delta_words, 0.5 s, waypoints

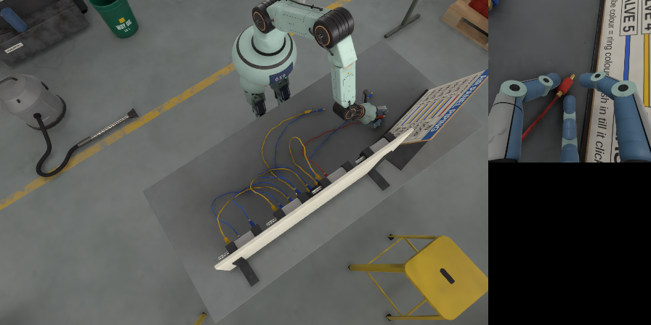R 527 1211 686, 79 59 18, 48 -40 -78, 29, tips 0 -22 147, 19 11 146, -20 11 147. Base. Camera 2083, -8 93 36, 100 8 0

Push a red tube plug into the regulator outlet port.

R right 3 down 15 tipaway 0 close 19t500509498i492496498m508495498
